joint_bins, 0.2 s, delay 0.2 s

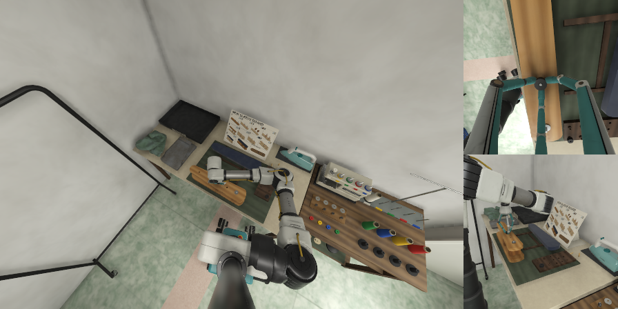R joints 68 1 -94 105 68 -92 157, 385 193 933, 0 0 -100, 61 -79 0, 21, tips 0 -17 199, 15 8 199, -14 10 199. Torso joints 483. Base. Camera 43 13 1991, 48 11 -87, 23 -97 0

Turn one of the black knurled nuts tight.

131 128 126 128 131 131 102 32 128 122 130 134 131 130 122 133 130 128 128 128 128
